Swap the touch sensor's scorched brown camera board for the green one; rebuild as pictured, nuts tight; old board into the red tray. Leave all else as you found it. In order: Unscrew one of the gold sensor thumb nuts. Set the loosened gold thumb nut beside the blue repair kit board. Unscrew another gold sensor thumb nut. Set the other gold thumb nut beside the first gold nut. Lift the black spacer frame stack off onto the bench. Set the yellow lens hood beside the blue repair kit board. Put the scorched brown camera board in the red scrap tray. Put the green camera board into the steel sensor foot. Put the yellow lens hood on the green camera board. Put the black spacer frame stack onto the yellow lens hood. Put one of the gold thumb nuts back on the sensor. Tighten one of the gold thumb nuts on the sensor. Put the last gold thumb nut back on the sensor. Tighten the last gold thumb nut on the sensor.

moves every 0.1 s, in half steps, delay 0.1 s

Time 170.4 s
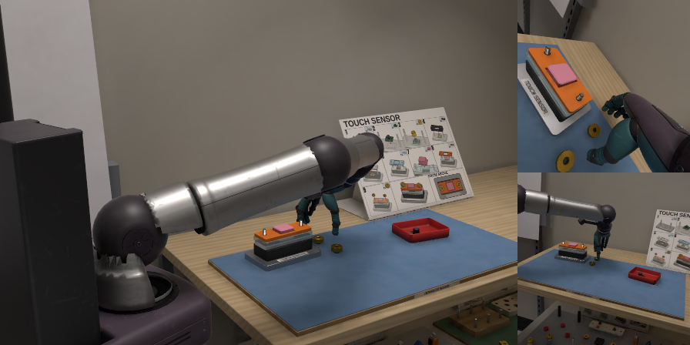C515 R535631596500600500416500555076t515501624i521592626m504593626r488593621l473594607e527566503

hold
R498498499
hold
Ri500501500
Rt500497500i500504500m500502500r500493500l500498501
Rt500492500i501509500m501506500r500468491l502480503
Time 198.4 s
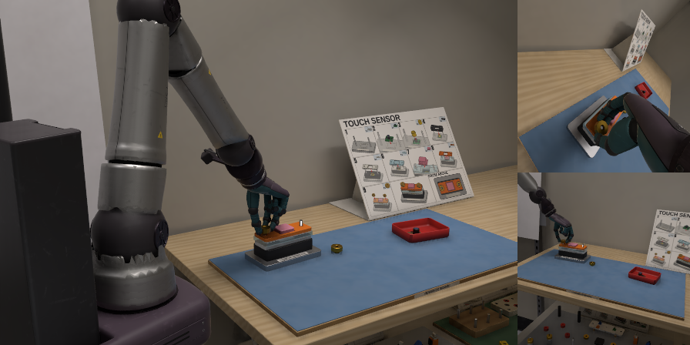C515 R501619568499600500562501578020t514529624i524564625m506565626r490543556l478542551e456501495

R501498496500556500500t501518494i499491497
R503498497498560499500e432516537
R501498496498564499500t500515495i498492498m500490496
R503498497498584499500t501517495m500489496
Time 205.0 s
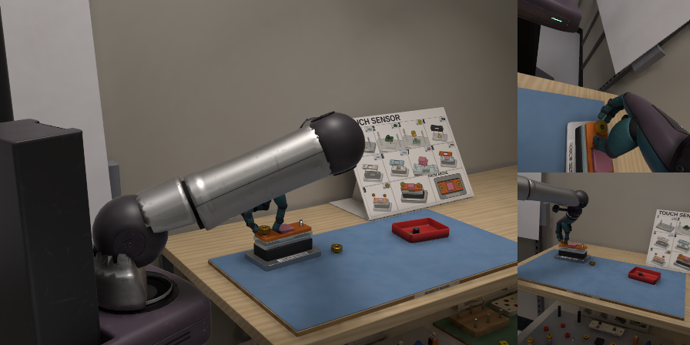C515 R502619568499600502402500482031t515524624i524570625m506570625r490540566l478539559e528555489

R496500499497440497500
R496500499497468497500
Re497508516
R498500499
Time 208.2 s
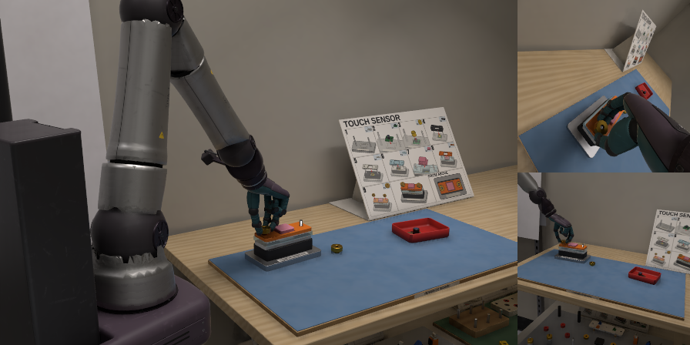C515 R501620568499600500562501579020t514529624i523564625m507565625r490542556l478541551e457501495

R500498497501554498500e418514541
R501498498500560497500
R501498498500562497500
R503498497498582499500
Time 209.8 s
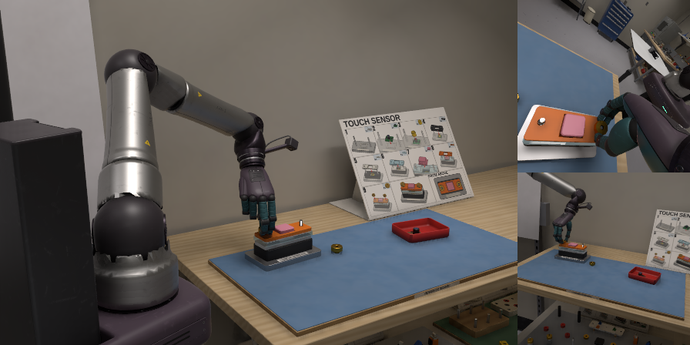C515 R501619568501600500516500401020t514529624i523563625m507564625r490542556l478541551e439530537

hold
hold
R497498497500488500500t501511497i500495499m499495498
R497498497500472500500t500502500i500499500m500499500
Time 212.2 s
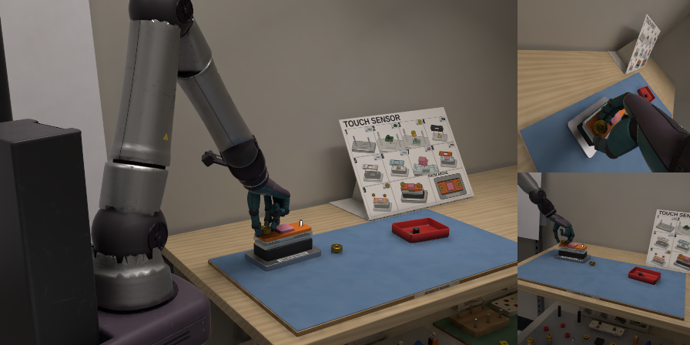C515 R501620568500600500550500587031t515524624i523569625m507569625r490541565l478540558e464501492

R500498497500464500500
R501498498500464500500r500499501
R501496498502464501500l500499501e585520451
R501498498502462501500
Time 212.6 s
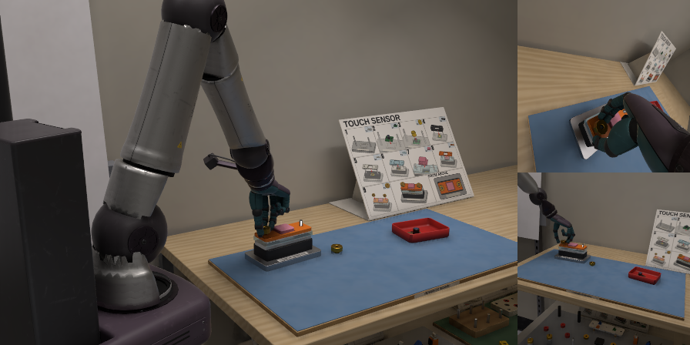C515 R501620568500600499530501595030t515524625i523569625m507569625r490540566l479539559e479503484

R500498497502450501500
R500498497500434500500e636568426
R501496498502422501500l501500500
R501494498502406501500
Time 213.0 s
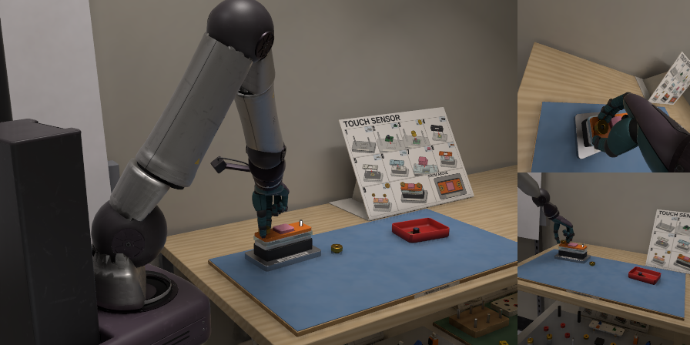C515 R501620568500600499495501600030t515524625i523569625m507569625r490540566l478539560e499512472

R501496498502388501500e656652445
R503496497502374501500
R501498498502366501500
R500500500502364501500
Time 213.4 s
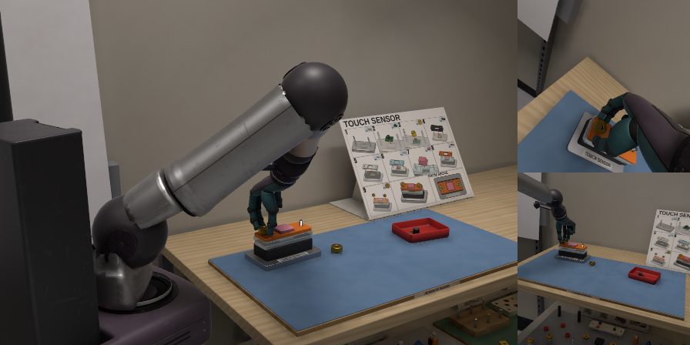C515 R502619568501600500432501573030t515524625i523569625m507570625r490540566l479539560e523538467

R497502500500364500500
R496504499497364500500
R496502499497364500500
R496502499497380500500
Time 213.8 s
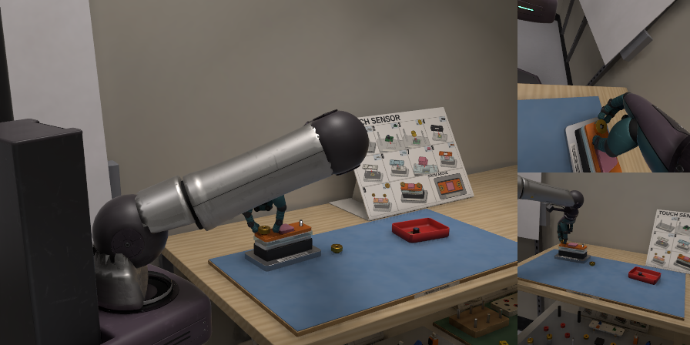C515 R502619568500600501401500512031t515524625i523569625m507570625r490540566l479539560e529551478

R496500499497402500500
R496500499497436497500e486516564
R496500499497466497500
hold
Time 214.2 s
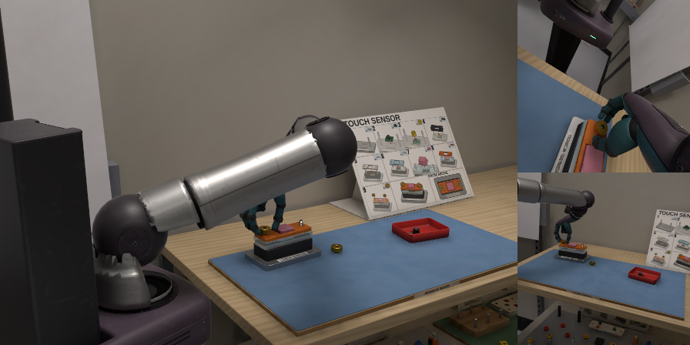C515 R502619568500600500409500458031t515524625i523569625m507570625r490540566l479539560e527557496

hold
hold
hold
R498500499500506500500t500504500i500498500m500498500
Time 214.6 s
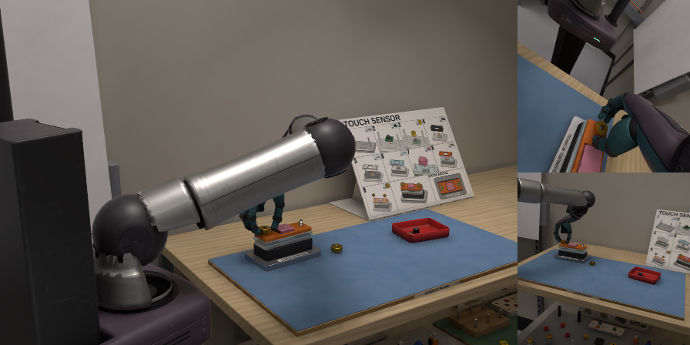C515 R501619568500600500410500457031t515524625i523569625m507570625r490540566l479539560e527557496

R498500499500514500500t500506500i500496500m500495500
R500498497500534500500t500506500
R500498497500558500500t500503500i500496500m500495500
R501498496501588498500t500502499i501500500
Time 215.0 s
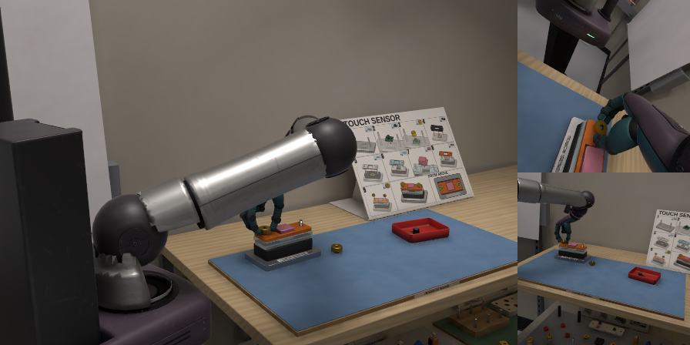C515 R501620568500600500404500473023t514527625i523566625m507566626r490540566l479539560e528556492

R500498497501614498500t502509497i500497499m500496498r500501499l500500499e511464394
R501498496502630501500t503517495i499494498m499493497r500500497l500500497
R500498497502638501500t503522493i498491497m499491496l501500497
R500498497502640501500r500500497
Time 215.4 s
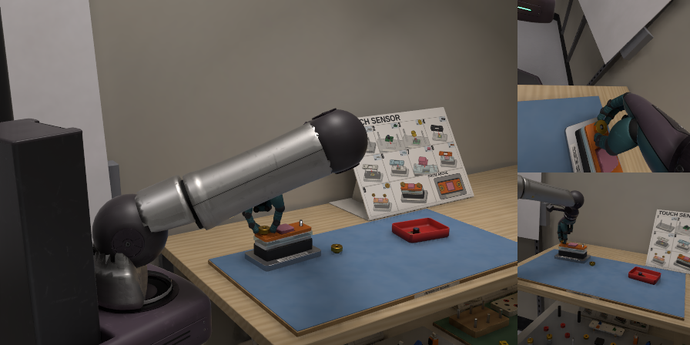C515 R502620568501600499406501533021t514529624i524566625m506565625r490540564l479539558e529551479

R498498496502640501500t503519494i499490497m500490496r500500497l501501497
R497498497503636500500
R497500497503630500500r500500497
R497498497503608500500r500501497l500500498
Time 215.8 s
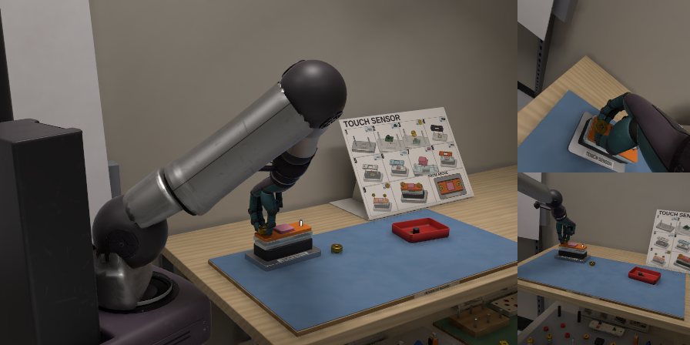C515 R501620568500600499468501595020t514530624i524565625m507565625r490540561l479540554e512523467

R500498497503586500500
R500498497501568498500t504520494i498491498r500501497l500500498
R498498499501560498500e378436565
R498498499501556498500
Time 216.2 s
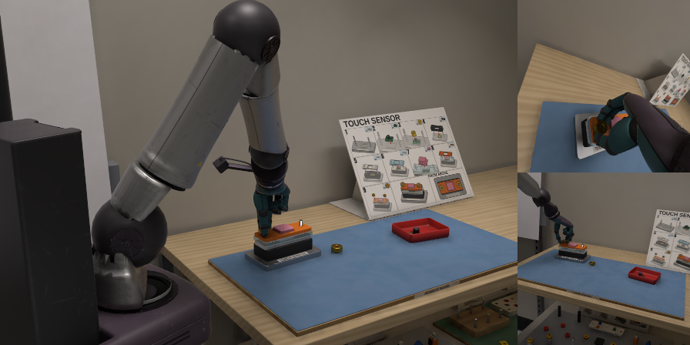C515 R501620568500600499510501600020t515530624i524565625m507565625r490541558l479540553e495509475

R498498499501550498500r500501499l500501499
R498498499500544500500
R498498499500540500500
R500498497500538500500t504520494r499501499l500501499
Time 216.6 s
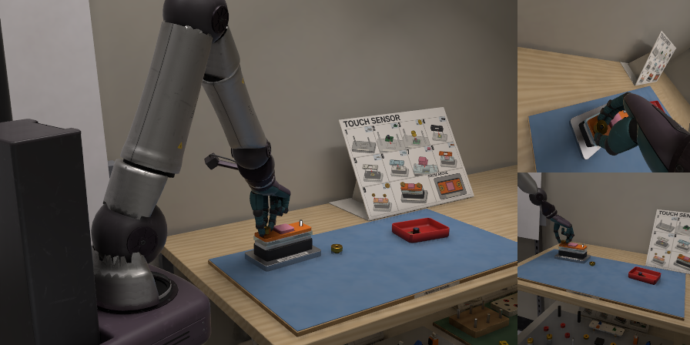C515 R501620568499600500541500591020t515529624i523565625m507564625r490542557l478541551e472501488

R500498497500536497500
R498498499500536497500e416498544
R498498499498536499500
R500498500500540500500
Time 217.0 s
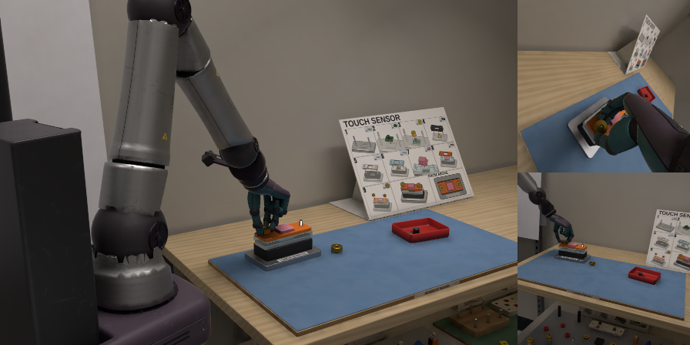C515 R501620568499600500559500581020t515530624i523565625m507565625r490542556l478542551e458501495

R500498500500548500500
R498498499500554497500
R500498500500560497500
R500498500500564497500
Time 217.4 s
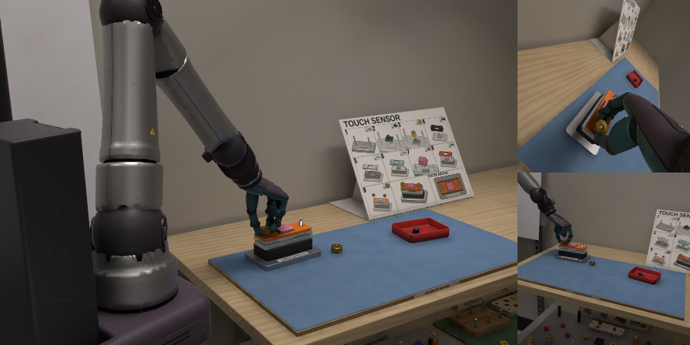C515 R501620568499600500578501563020t515530624i523565625m507564625r490542556l478542551e448502500

R500498500498582499500e432530547
R500498500498606499500
R500498500498626499500
R500498500498636499500
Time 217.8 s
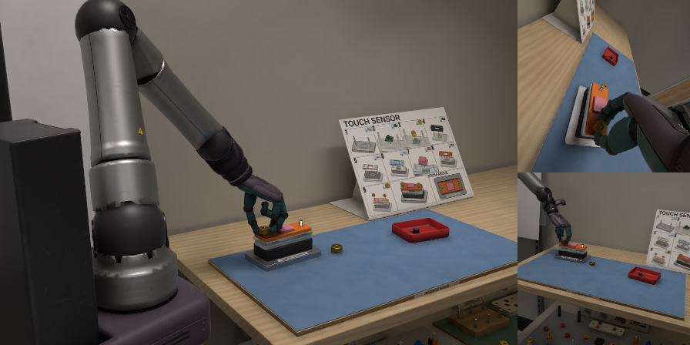C515 R501620568500600500599500516020t515529624i523565625m507564625r490542556l478542551e435507508

R500498500500640500500
R500498500500640500500
R500500500499638502500
R501500498499636502500
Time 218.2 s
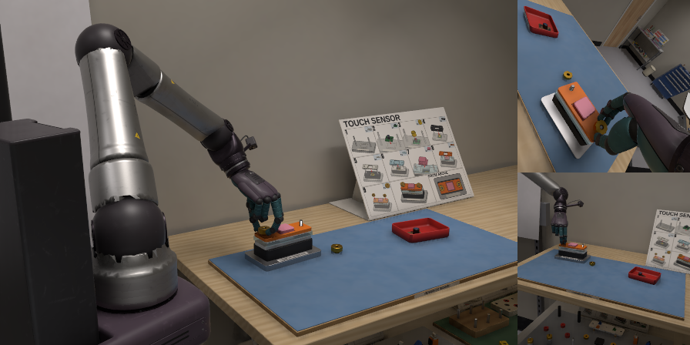C515 R501620568501600501572500430020t515529624i523565625m507564625r490542556l478542551e431521527

R501500498499620502500
R500498497499596502500
R500498497499560502500
hold
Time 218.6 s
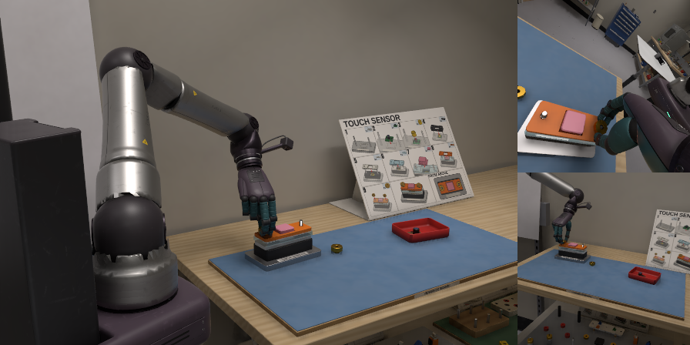C515 R501620568501600500523500403020t515529624i523565625m507564625r490542556l478542551e436529536

R500498497500510503500
hold
hold
hold
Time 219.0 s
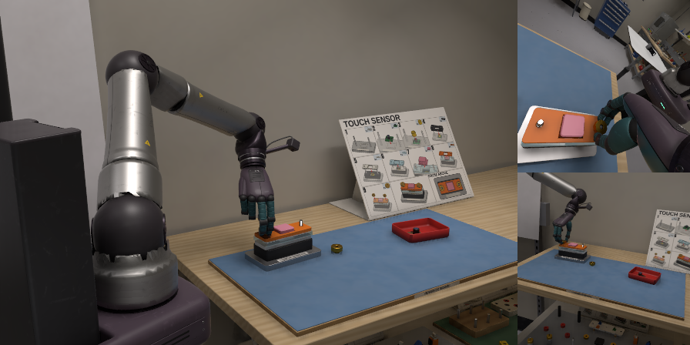C515 R501620568500600500515500401020t515529624i523565625m507564625r490542556l478542551e439531537

hold
hold
R501498496
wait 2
R501498496500490500500t502512497i499494498m500495498
R501498496500476500500t500502500i500499500m500499500
R501498496500450500500t500498500i500502500m500502500
R501498496500426500500t500497500i500504500m500504500
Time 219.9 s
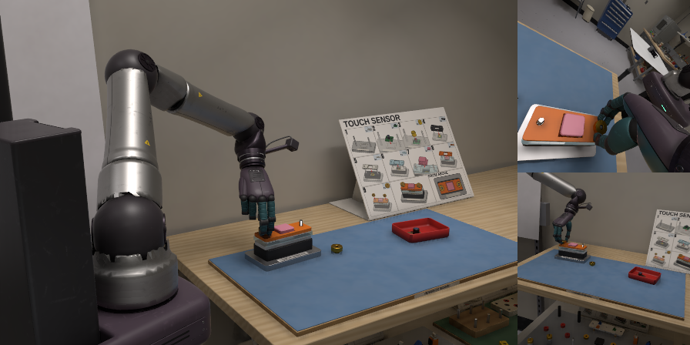C515 R501620568500600500523500403022t516528625i523566625m507564625r490542556l478542551e437529536

R500498497500400500500t500496500i500505500m500505500
R500498497501380498500i500502500e464436428
R498498496501370498500
R498498496500366497500r500500503l500499503
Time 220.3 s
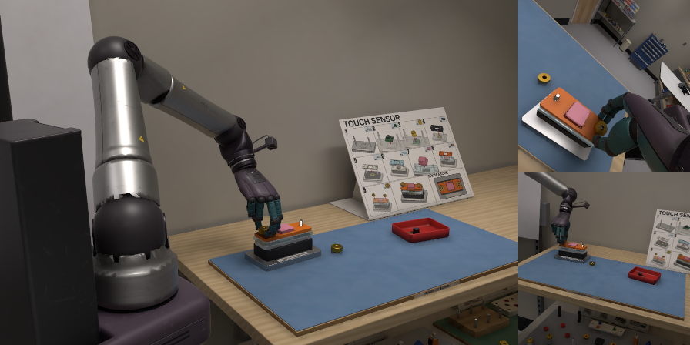C515 R502620568499600500574501433031t516524625i523570625m507569625r490542556l478542551e431519525

R497498497500364497500t499500499r500499504
R498500499501364498500r501497504l501498506
R497500497500364500500i500501500r500499505l501500503
R498500496500370500500r500499505l500500503
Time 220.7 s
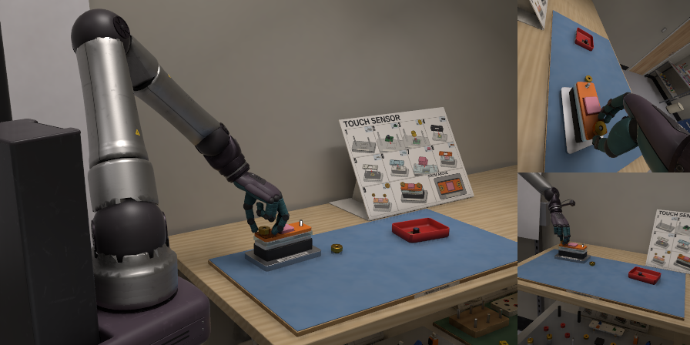C515 R502620568500600500600500507030t515524624i523569625m507570625r490540560l478540555e434508510

R497498497501396498500l500500502
R500496497503426500500
R498496499503448500500r500500502l500500502
R500498497503456500500l501500501
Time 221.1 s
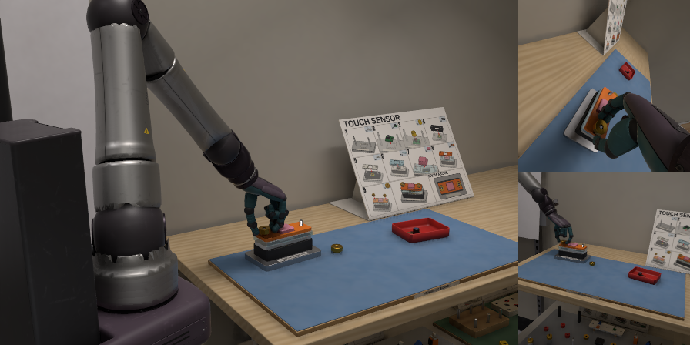C515 R501620568500600499579501561031t515524624i523570625m507570625r490540565l478540558e445502501

R501498496502458501500
R501498496502460501500l501499501
R503498497502460501500
R501498498500462500500
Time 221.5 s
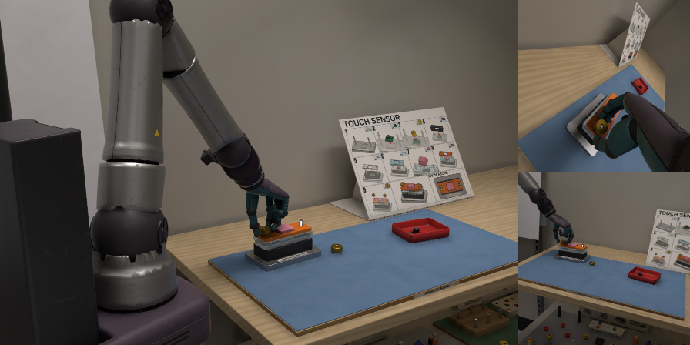C515 R501620568500600499564501577031t515524624i523570625m507570625r490540566l479540559e454501497

R501498498500464500500
R500496497502464501500e580506455
R501498496502464501500
R500498497502464501500
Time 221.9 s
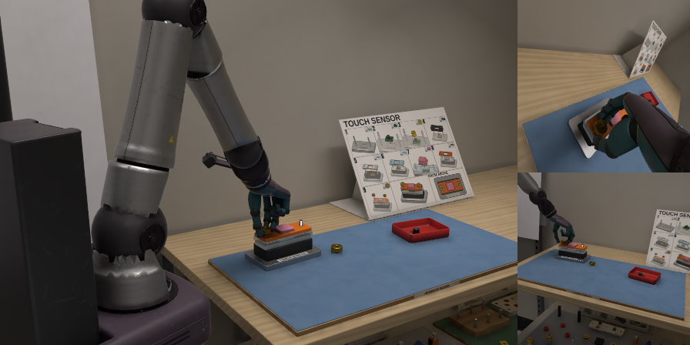C515 R501620568500600499545501589031t515524624i523570625m507570625r490540566l479539559e468501490

R500498497503462500500
R500498497503462500500
R500498497500450500500
R501498498500434500500e637568424
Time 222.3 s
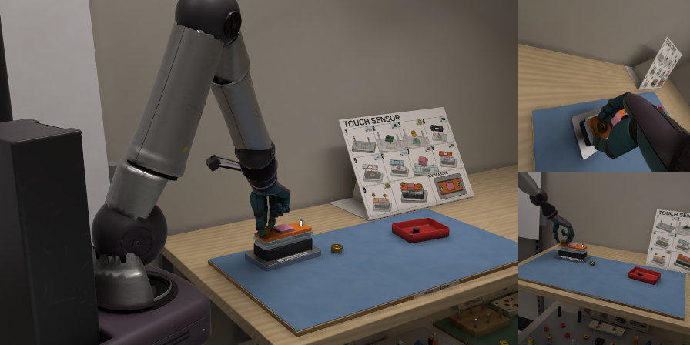C515 R501620567500600500522500598031t515524624i523570625m507570625r490540566l479539559e487506479

R501496498502422501500
R501494498502406501500
R501494498502392501500
R503496500502378501500
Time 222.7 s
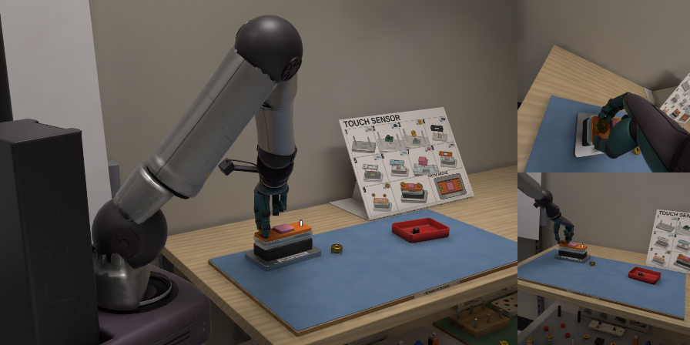C515 R501620568500600499482501598031t515524624i523570625m507570625r490540566l479539559e506518469

R503498500502370501500
R500500497502366501500
R497502497499364502500
R496502499497364500500
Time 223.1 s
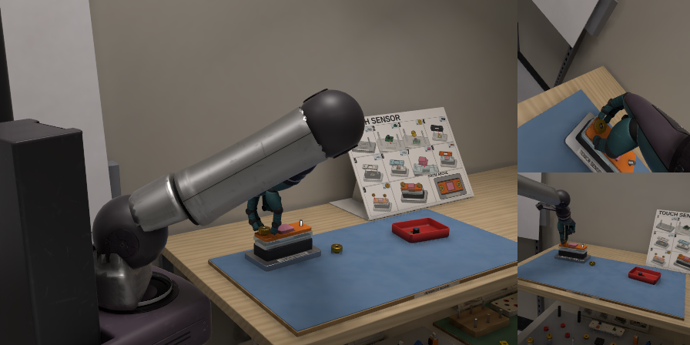C515 R502619568501600501420500560031t515524624i523570625m507570625r490540566l479539559e527544469

R496502499497364500500
R494502500497378500500
R494500500497400500500
R496500499498432499500
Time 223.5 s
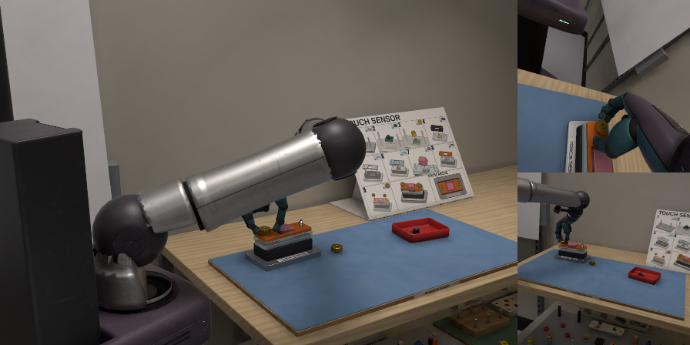C515 R502619568500600501401500486031t515524624i523570625m506570625r490540566l479539559e529556488

R496500499497464497500
hold
R497500497498496499500
hold
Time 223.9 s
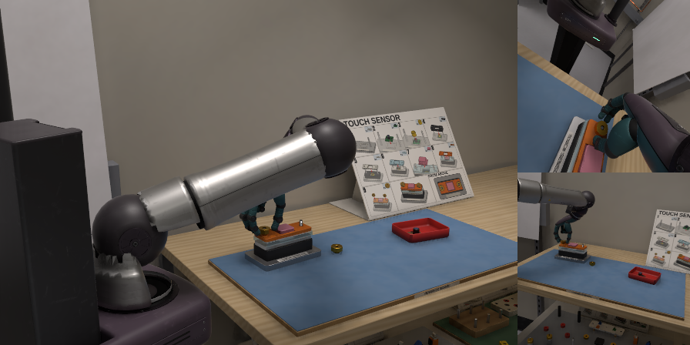C515 R502620568500600500410500457031t515524624i523570625m506570625r490540566l479539559e527557496

hold
R498498499500506500500t500504500i500495500m500495500
R499498502500514500500
R500498500500534500500i500495500m500495500e509500474
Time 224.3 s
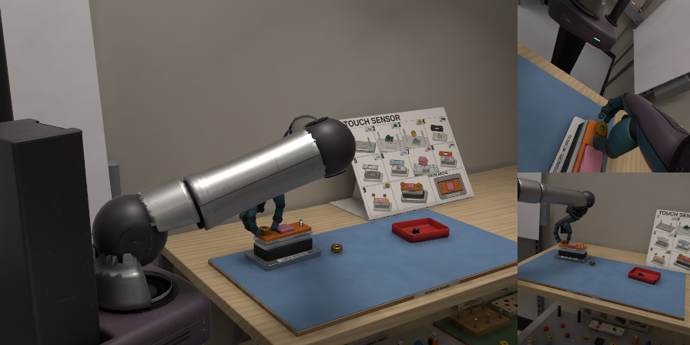C515 R501620568500600500410500457030t515524624i523569625m506569625r490540566l479539559e527557496

R498500499500556500500t500499500i500495500m500495500
R501500496500582500500t500499500i500499500m500499500
R501498496500600500500t501509498i500496499m499495498r500500499l500500499
R503498497501610498500t502519495i499492497m499491496r500500497l500500497e504460396
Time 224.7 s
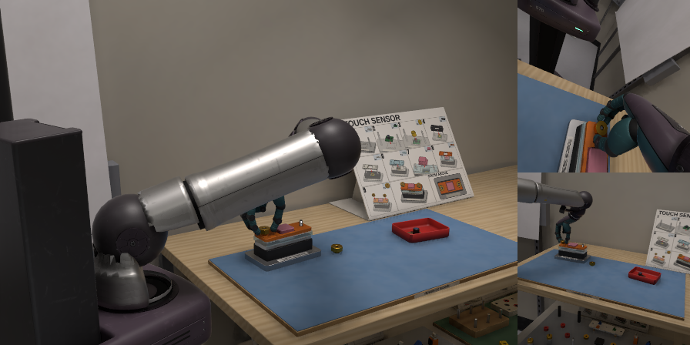C515 R501620568500600500400500492024t515526624i523564626m507566626r490540566l479539559e529554485

R501498498503614500500t503525492i499489496m499487494l501500497
R501498498502616501500t502522492i498489496r500500497
R501498498502616501500t502522492i498488496m500486494r500500497l501501498
R501496498502616501500i498487496l501500498
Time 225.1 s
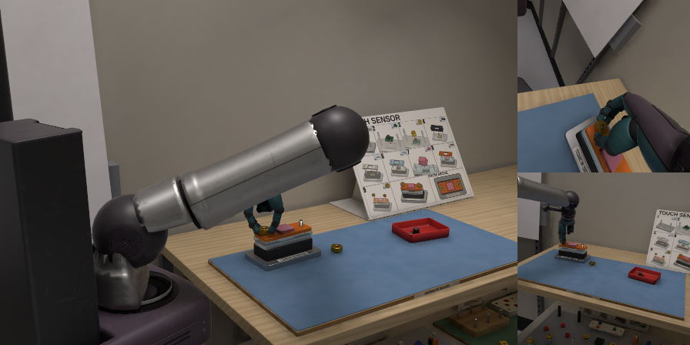C515 R501620568500600499417501556019t515530623i524564625m506565625r490540563l479539556e526543469

R500496497503616500500r500500497l500500498
R500498497501616498500r500500497l500500498
R500500497501614498500
R500500497501602498500r500501497l500501498
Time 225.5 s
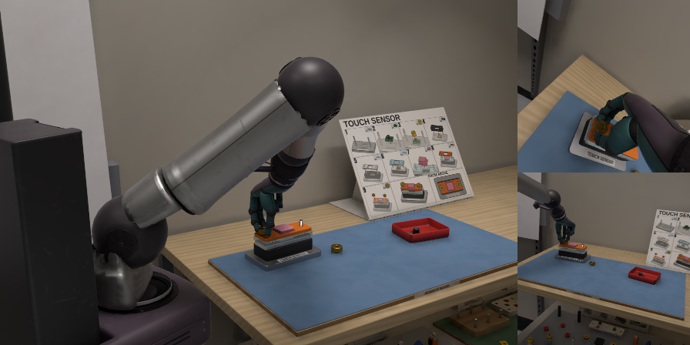C515 R501620568500600499471501596019t515530623i525563625m507565625r490540559l479540554e508519468

R501498496501590498500
R503498497501572498500
R503496497501556498500i497488496r500501499l500501499
R503498497501546498500
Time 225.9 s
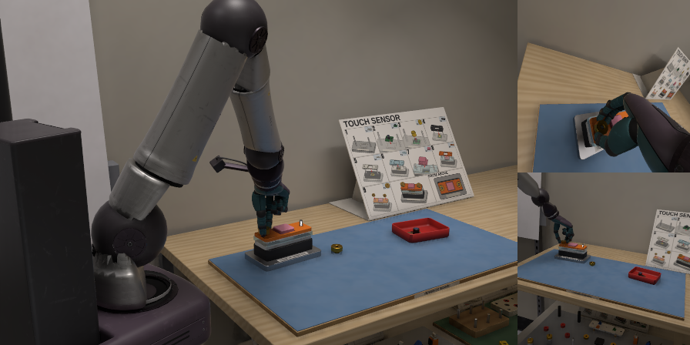C515 R501620568499600499522501598019t515530623i525563625m507565625r490540557l479540552e482504482

R504498495501540498500
R501498496500538497500t503523492m499487495r499501499l500501499
R501498496498536499500e413490544
R501498496500536500500
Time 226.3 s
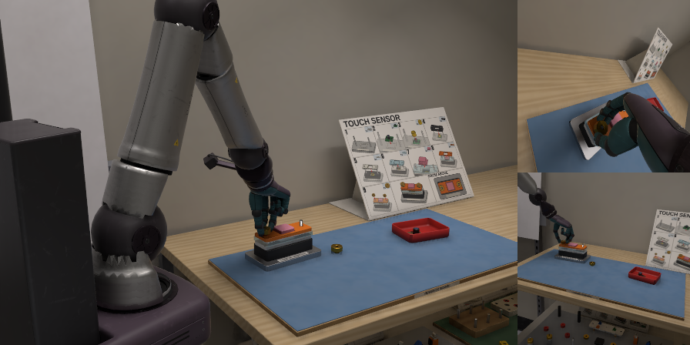C515 R501620568500600500545500589019t515530623i524563625m506565625r490542556l478542551e466501491

R501498496500536500500r500502499
R501498496500536500500
R501498496498540499500e420508540
R503498497498548499500
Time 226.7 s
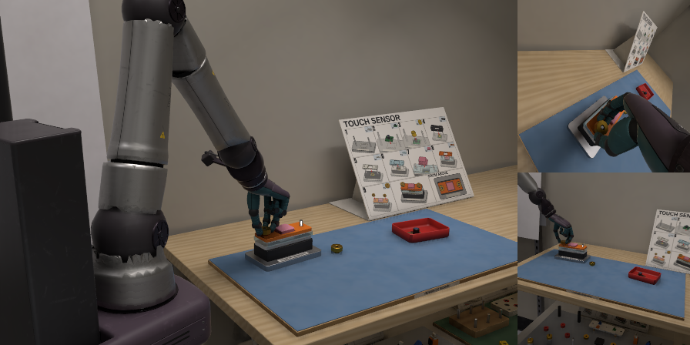C515 R501620568499600500563501578019t515530623i524563625m506565625r490543555l478542551e453501498

R503498497500556497500
R503498497501566498500e409524546
R500496497501576498500
R500496497500582500500
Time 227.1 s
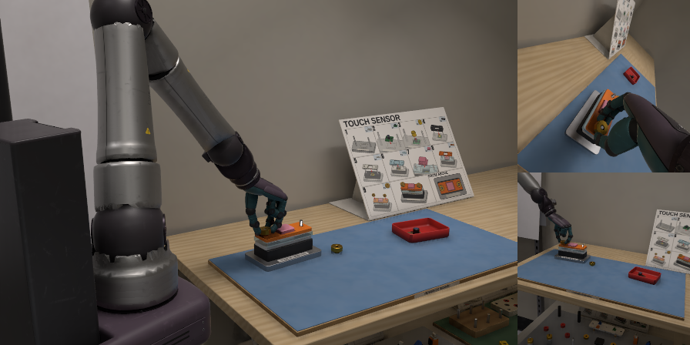C515 R501620568500600500582500557019t515530624i524563625m506565625r490543555l478542551e442504503

R500498497498586499500
R500498497500586500500
R500498497500586500500e473536551
R500498497500586500500
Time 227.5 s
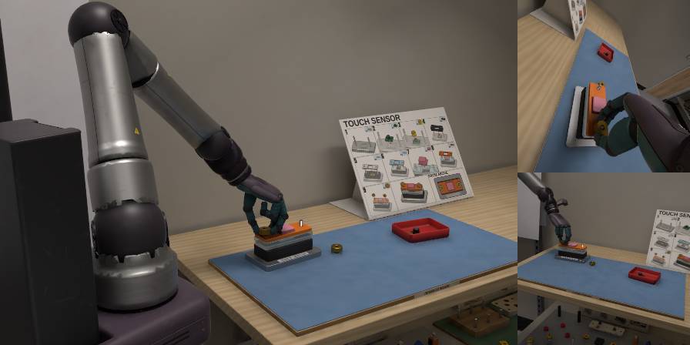C515 R501620568500600500600500504019t515530624i524563625m506565625r490543555l478542551e429511514

R498498499500586500500
R498498499500586500500
R498498499499584502500
R500498497499584502500
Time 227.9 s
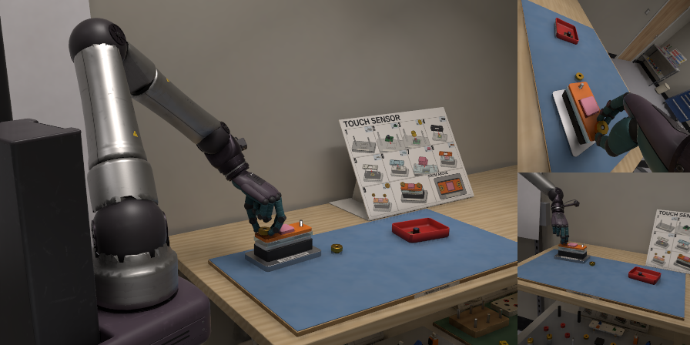C515 R501620568501600501589500455019t513530623i524563625m506565626r490543555l478542551e428519523

R498498496499586502500
R498498496499586502500
R497498497499586502500
R495498496500572503500t509522493m499485494
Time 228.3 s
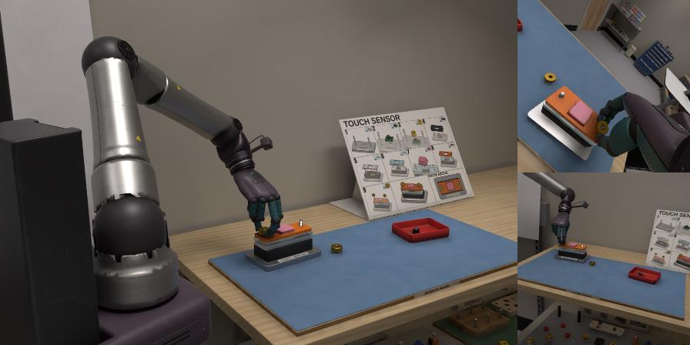C515 R502620568501600500556500417019t510530623i524562625m506566626r490543555l478542551e432527533

R495498496502552501500
R494498495500536503500t509523492i497488496m499482493
R493498496500526503500
R500498497500490500500
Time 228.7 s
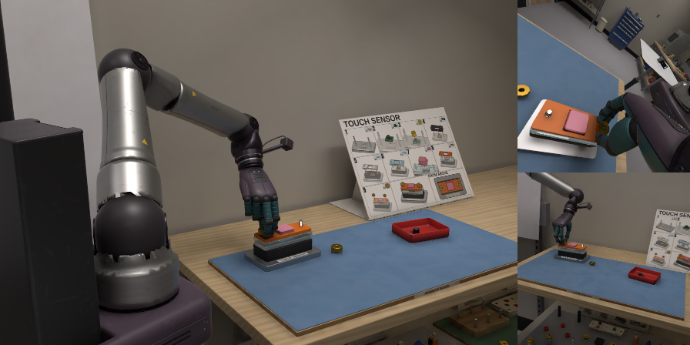C515 R502620568501600500528500404018t513531623i524560625m506567626r490543555l478542551e436530537

R500498497
hold
hold
hold
